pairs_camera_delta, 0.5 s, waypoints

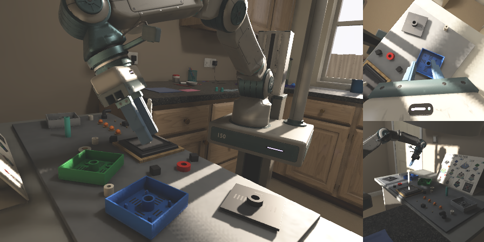R -61 20 413, 43 88 19, -9 26 -96, 38. Camera 295, 7 -96 -26

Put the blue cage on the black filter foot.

position x=-6 y=+56 z=-6 rotation rx=-0.6 ry=+3.1 rz=-0.2
